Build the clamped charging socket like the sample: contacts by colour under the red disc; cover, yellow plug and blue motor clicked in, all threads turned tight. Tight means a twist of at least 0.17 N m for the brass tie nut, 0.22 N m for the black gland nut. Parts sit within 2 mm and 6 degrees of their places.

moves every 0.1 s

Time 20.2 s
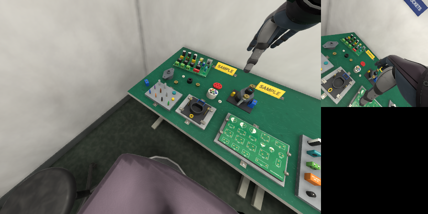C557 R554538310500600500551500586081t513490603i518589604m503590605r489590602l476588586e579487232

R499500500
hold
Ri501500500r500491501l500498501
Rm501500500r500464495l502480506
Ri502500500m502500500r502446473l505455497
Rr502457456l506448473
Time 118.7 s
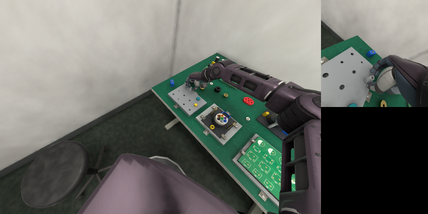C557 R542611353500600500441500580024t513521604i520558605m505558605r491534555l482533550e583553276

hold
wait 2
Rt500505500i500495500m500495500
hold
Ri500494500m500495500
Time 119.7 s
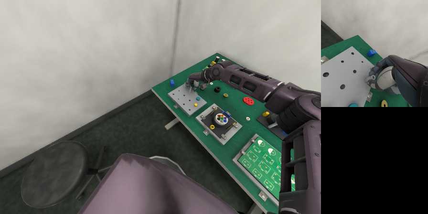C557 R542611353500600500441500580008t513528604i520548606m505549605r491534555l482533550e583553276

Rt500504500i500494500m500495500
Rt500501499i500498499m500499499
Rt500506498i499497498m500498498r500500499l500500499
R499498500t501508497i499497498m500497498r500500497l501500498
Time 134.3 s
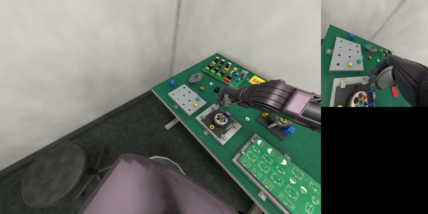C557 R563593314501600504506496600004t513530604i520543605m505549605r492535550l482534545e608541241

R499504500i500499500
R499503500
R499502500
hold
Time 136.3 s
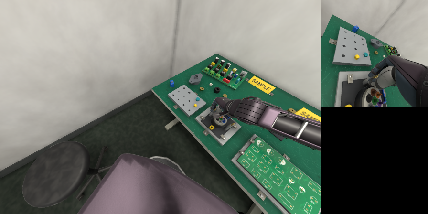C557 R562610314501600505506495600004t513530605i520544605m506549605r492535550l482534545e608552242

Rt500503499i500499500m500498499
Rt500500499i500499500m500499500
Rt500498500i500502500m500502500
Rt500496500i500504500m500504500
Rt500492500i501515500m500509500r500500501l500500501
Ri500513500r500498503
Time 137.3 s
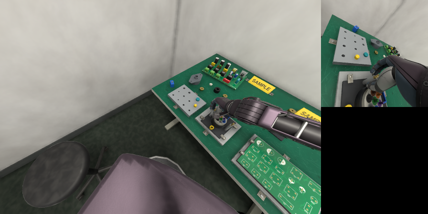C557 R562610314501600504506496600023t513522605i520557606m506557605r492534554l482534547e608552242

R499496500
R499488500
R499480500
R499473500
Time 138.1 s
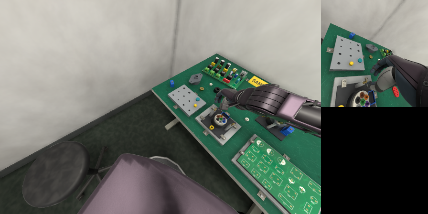C557 R563596314501600505506495600022t513522605i520557606m506557605r492534555l482533550e608544241

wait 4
R498500500
hold
hold
hold
B504499500
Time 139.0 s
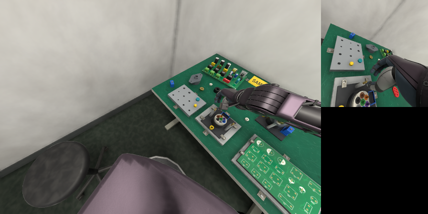C557 R562596314501600504506495600022t513522605i520557606m506557605r492534555l482533550e608544241

B515496500
B531491500
B545487500
B553486500
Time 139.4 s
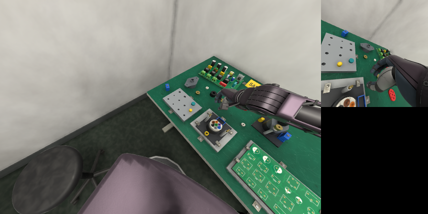C557 R563596314501600505506495600022t513522605i520557606m506557605r492534555l482533550e607544239

B553486500
B547488500
B533491500
B517495500
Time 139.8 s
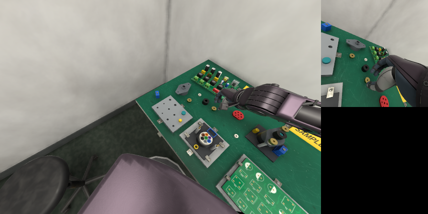C557 R562596314500600504506496600022t513522605i520557606m506557605r492534555l482533550e607544239

hold
hold
hold
hold
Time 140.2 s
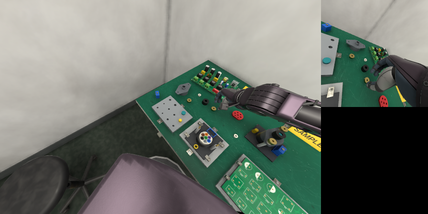C557 R562596314501600505506495600022t513522605i520557606m506557605r492534555l482533550e609544241

hold
hold
hold
R505500500500503500500t500497500i500502500m500502500
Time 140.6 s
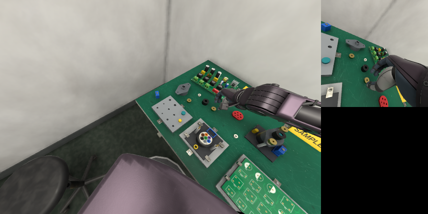C557 R562596314501600504506496600022t513522605i520557606m506557605r492534555l482533550e608544241

R513500501500507500500t500485500i500514500m500514500
R522501501499512500500t500479500i500521500m500521500
R527501502499515500500
R531501502499517500500t500490499
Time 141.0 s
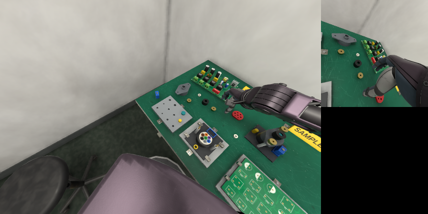C557 R572597315501600503523497597061t512503605i520577606m506577605r492534555l482533550e609545239

R533501502499518500500
R534501502499519500500
R533501502499519500500
R534501502499519500500e501499497
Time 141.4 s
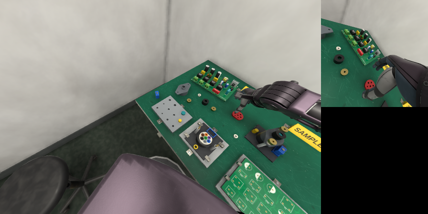C557 R586597316500600501548499588065t512501604i520578606m506578605r492534555l482533550e610546236

R533503502499519500500e500499500
R531508502499519500500e499500503
R527516502499518500500e498499506
R520525501500516500500e498504507
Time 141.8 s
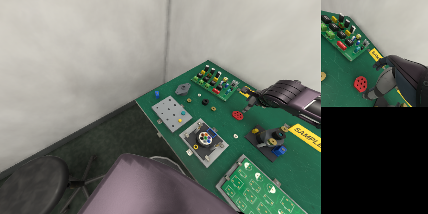C557 R599602316500600500569500572065t512501604i520578606m506578605r492534555l482533550e610545237

R513532501500514500500e498511508
R505534500e498515509
R500530500500503499500
R499522499
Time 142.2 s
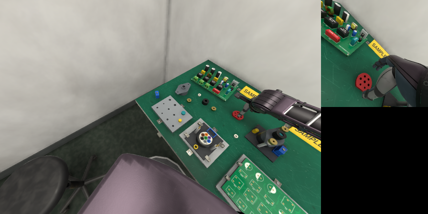C557 R601615316500600500576500565065t512501604i520578606m506578605r492534555l482533550e609550241

R499516499
R499508500
hold
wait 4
R499498499
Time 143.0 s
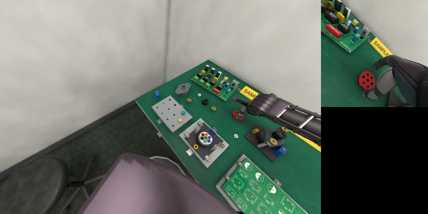C557 R601618316500600500576500565065t512501604i520578606m506578605r492534555l482533550e608552241

hold
hold
hold
R499506500
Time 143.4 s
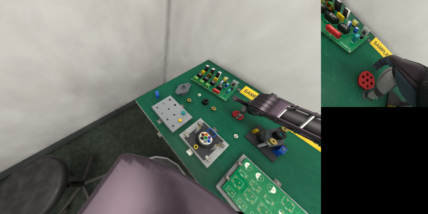C557 R601618316500600500576500565065t512501604i520578606m506578605r492534555l482533550e608552241

R499512500
R498514500
R499511500
R499506499
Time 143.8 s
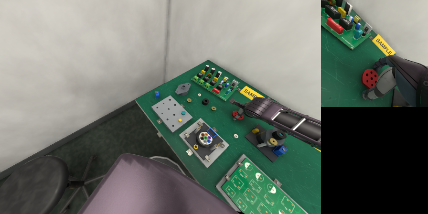C557 R601623316500600500576500565065t512501604i520578606m506578605r492534555l482533550e608555242

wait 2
Rm499499500
Rt500506500i500497499m499495500
hold
Rt500506500i500496500m500495500
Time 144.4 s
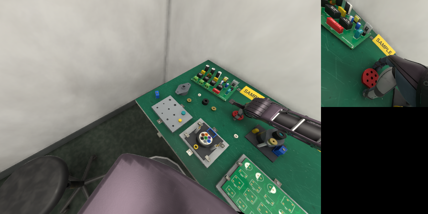C557 R601623316500600500576500565059t513505604i520575605m505576605r492534555l482533550e608555242

Rt500505500i500494500m500495500
Rt500505500i500494500m500495500
Rt500505500i500495500m500495500
Rt500505500i500494500m500495500
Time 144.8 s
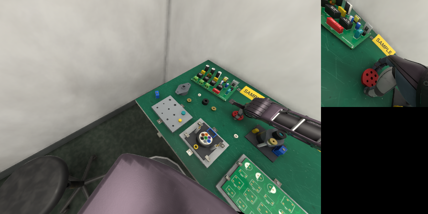C557 R601623316500600500576500565049t513509604i520569605m505571605r492534555l482533550e608555242

Rt500505500m500495500
Rt500499500i499500500m500495500
Rm500495500
Rt500504500i500498500m500499500
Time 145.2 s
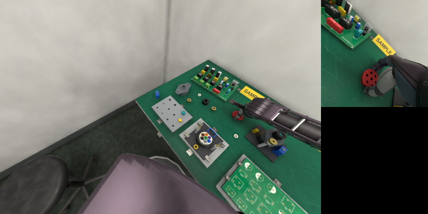C557 R601623316500600500576500565047t512508604i520568605m505567605r492534555l482533550e608555242

Rt501511500i500495500m500498500r500500498l500500498
R499498500t501514499i500494500m500497500
R499490500t501512499m500496499r500500497
R499479500i499493500m500494499l500500498
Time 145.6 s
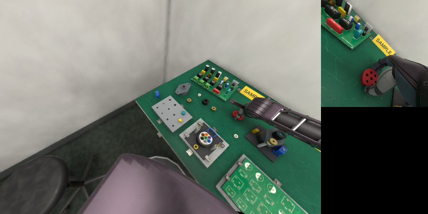C557 R601622316500600500576500565044t513511605i520568606m505568605r492534553l482533548e608555241

R499464500i499493499r500500498e503479495
R498454500500499500500r500500498l501500498
R497453499500495500500
R496458498500490500500m500495499r500500498l500500498
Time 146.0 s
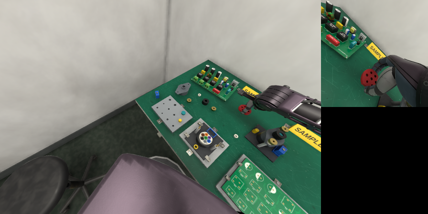C557 R601605316500600500574500567044t513510605i520567605m505567605r492534551l483533546e609546239

R495469497500485500500
R493480496500483500500t500512499r499500498l500500498
R491487495499481500500
R489489494500481500500e503494485
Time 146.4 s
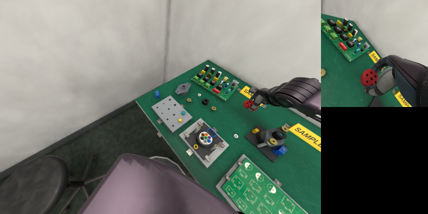C557 R599596315500600500557500582044t512510605i520567605m505567605r492534549l482533544e611542233

R488491493500481500500r500501499l500501499e503493484
R486494492500480500500
R486496492500480500500
R486497492500481500500
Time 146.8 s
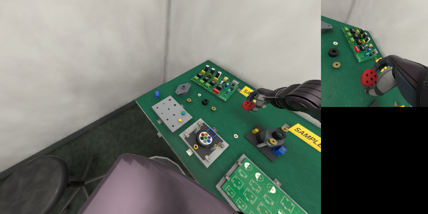C557 R594594312501600500532500595044t512510605i520567605m505567605r492535548l482534543e612541227

R486499492500481500500r500501499l500501500
R485500492500481501500
R486500491500481501500
R486499491500481500500
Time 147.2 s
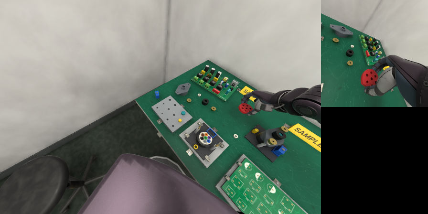C557 R588593308500600500506500600044t512510605i520567605m505567605r492536547l482535543e612542223

R486499492500480500500
R485500492499480500500
R485500492499481500500
R485500492500481500500
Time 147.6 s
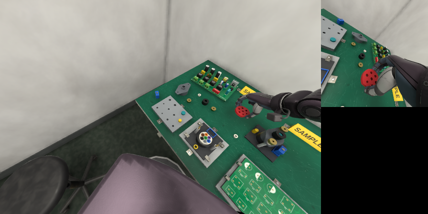C557 R583593305500600500478500598044t512510605i520567605m505567605r492536547l482535543e612542221

R486500491500481500500e500499497
R486500491500480500500e500498498
R486499492500480500500
R485499492500480500500
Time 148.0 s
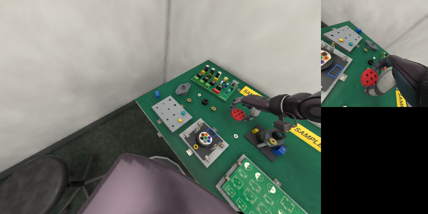C557 R577593301500600500452500588044t512510605i520567605m505567605r492536547l482535543e612542220

R485500492500481500500
R485500492500481500500
R486500491500480500500
R486499491500480500500
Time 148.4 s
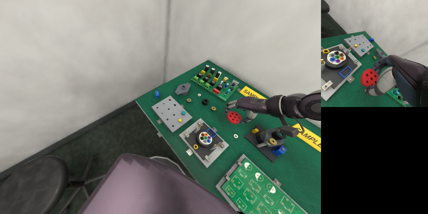C557 R572593298500600500430500571044t512510605i520567605m505567605r492536547l482535543e613543221

R486500492500481500500
R485500492499481500500
R485500492499481500500
R486499492500480500500e499500509
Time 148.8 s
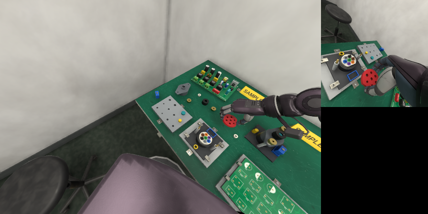C557 R566593295500600500413500550044t512510605i520567605m505567605r492536547l482535543e612545224

R486499492500480500500e499499509
R485500491500481500500e498500511
R485500492500481500500
R485500492500481500500
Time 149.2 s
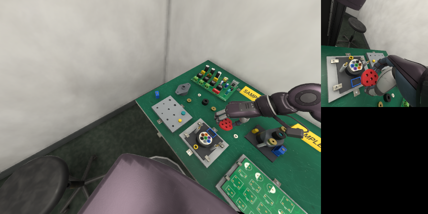C557 R560593291500600501403500524044t512510605i520567605m505567605r492536547l482535543e612545229

R486500492499481500500
R486500491499480500500
R486500491500480500500
R485501492500481500500
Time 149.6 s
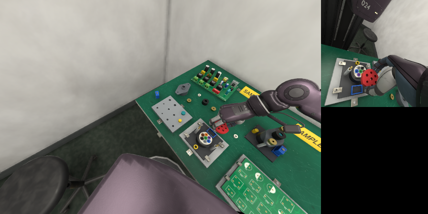C557 R555594288500600500400500496044t512510605i520567605m505567605r492536547l482535543e611546234

R485502492500481500500e495498516
R486503492500481500500e494494517
R487505492500481500500e494491516
R489507494500482500500t502512499r500501499e494493516
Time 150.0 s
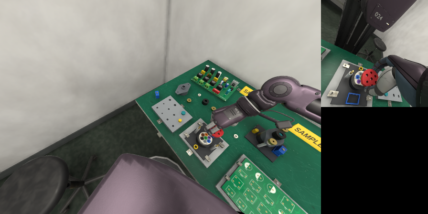C557 R550595284500600500405500470044t512510605i520567605m505567605r492536547l482535543e608544241

R493506496500488500500e496495510
Re499498503
hold
hold
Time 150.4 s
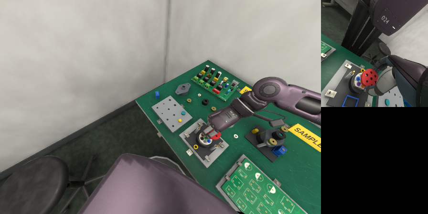C557 R548597283499600500409500459044t513510605i520567605m505567605r492536547l482535543e607543244

hold
hold
R496505499500493499500e497497507
R494510497500486499500e493495515
R494514497500484500500t500512499e492493516
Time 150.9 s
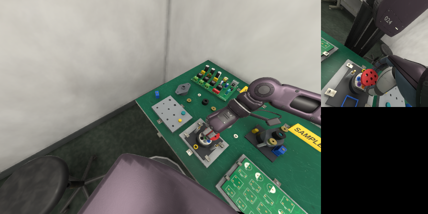C557 R547599283500600500413500451044t513510605i520567605m505567605r492536547l482535543e606542247

R496514498500487500500e494495512
R498514499500492500500e495501510
R499513499e497504506
R499508499500499500500
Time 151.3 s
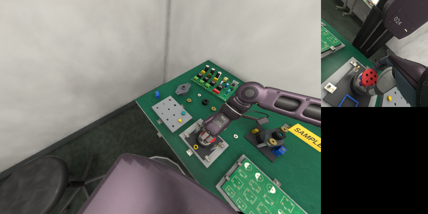C557 R546604282500600500419500441044t513510605i520567605m505567605r492536547l482535543e604542251

R499503500
hold
hold
hold
R498500499501501500500
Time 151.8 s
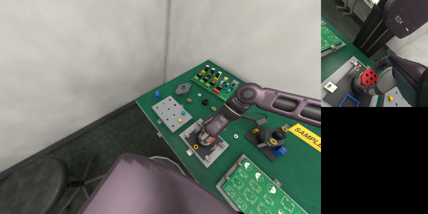C557 R546605282500600500420500440044t513510605i520567605m505567605r492536547l482535543e604542251

R497501499501502500500
R497503499
R498504499
R499505500
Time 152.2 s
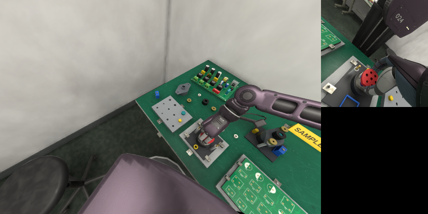C557 R546606282500600501419500442044t513510605i520567605m505567605r492536547l482535543e604543251

R499505500
R499505500
R499505500t499512499
R499505500
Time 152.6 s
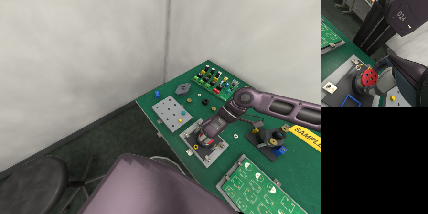C557 R546608282500600501419500442044t513510605i520567605m505567605r492536547l482535543e604544251

R499504500
R499502500
hold
hold
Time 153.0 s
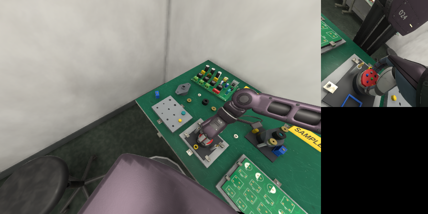C557 R546610282500600501419500442044t511510605i520567605m505567605r492536547l482535543e604545251

Rt501509499i500496500m500496499
Rt500503500i500499500m500499500
Rt500499500i500501500m500501500
Rt500497500i500503500m500503500
Rt500495500i500505500m500505500
Rt501493500i500508500m500508500r500498503l501498502
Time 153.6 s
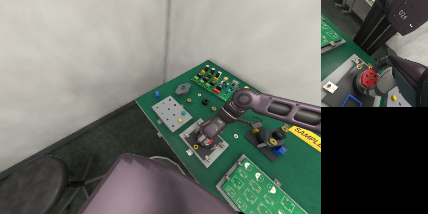C557 R546610282500600501419500442052t511506605i520571605m505571605r492536547l482535543e604545251

Rt501495500i500506500m500506500r500499503l500499502
Rr500498506l500499505
R499498500r500500504l500499504
R499490500r500500502l500500502
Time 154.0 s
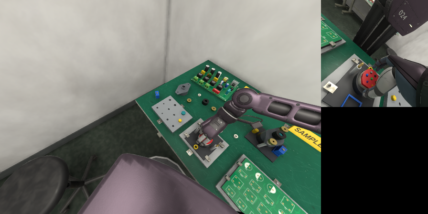C557 R546609282500600501419500442061t512503605i520576605m505576605r492534553l482533548e604545251

R499479500500501500500r500500502l500500501
R498469504500505500500l500500501
R497464509500510499500l501499502e500479495
R495471518500515499500r500500502l500500501e497482501
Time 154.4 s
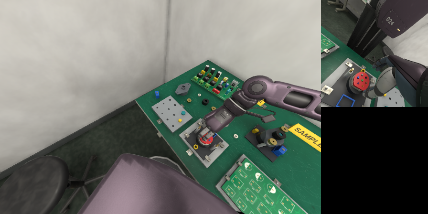C557 R546597285500600501414501450061t512502605i520576605m505576605r492534554l482533549e604539249

R494481526500518500500l500500501e495489506
R493491532500520500500l500500501e493495511
R493496535500520500500e493498512
R493499534500519500500t500501500e492498513
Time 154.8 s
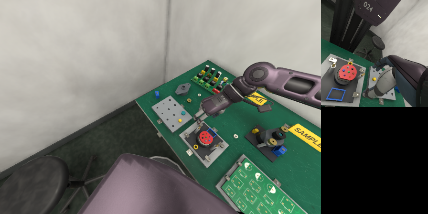C557 R543593298500600500403500475061t512502605i520576605m505576605r492534556l482533550e602536253

R493500534500519500500e491498514
R493500534501520500500e492498512
R492500534501520500500e491498513
R492500534501519500500e489498515
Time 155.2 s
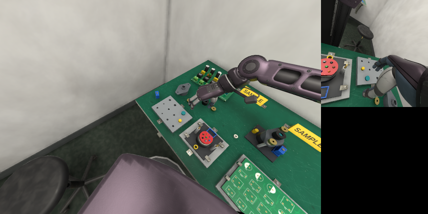C557 R541593312500600500400500503060t512503605i520576605m505576605r492534556l482533550e598535259

R493500534500519500500e488496515
R493500534500520500500
R493499535501520500500
R493499534501519500500
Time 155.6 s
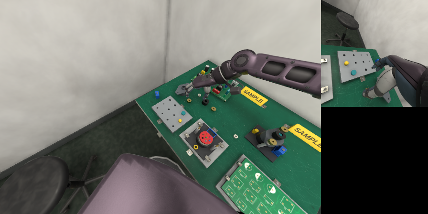C557 R538594326500600500405500530060t512503605i520576605m505576605r492534556l482533550e593534265

R492499534501519500500
R492500534500520499500
R492500534500520499500e479491516
R493500534501519500500e477491517
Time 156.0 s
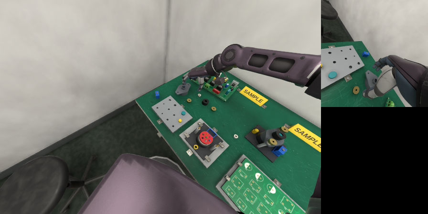C557 R536594340500600499417501555060t512503605i520576605m505576605r492534556l482533550e585532272

R493499534501519500500e478496516
R493501534501520500500e478500516
R492505532500520500500e476503517
R494512528500519500500e477505516
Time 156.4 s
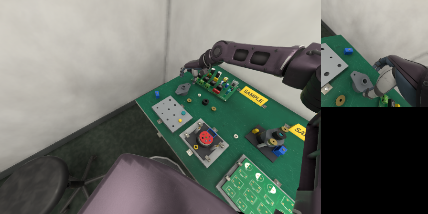C557 R533595354500600499435500576060t512503605i520576605m505576605r492534556l482533550e576531279

R495520522501518499500e482510513
R497526513501514499500e491516508
R498529505501508500500e497522507
R499524501e501520503
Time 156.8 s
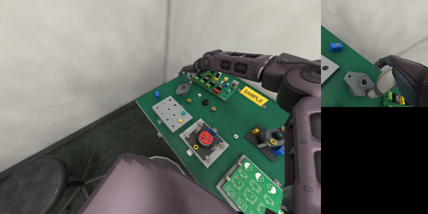C557 R532605359500600500449500586060t512503605i520576605m505576605r492534556l482533550e571537283

R499517500500501500500e500514502
R499508499e500507501
hold
R499500499
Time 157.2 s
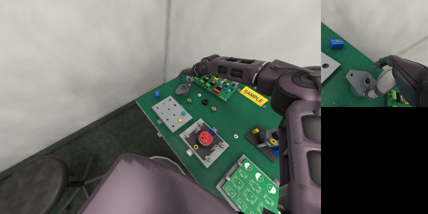C557 R532609359500600499449500586060t512503605i520576605m505576605r492534556l482533550e571541283

hold
R499501499t500504500i500494500m500494500
R500507499t500510500i500489500m500489500
R500514499t500507500i500494500m500493500
R501516500t501513499i499494500m500494499r500500499l500500499
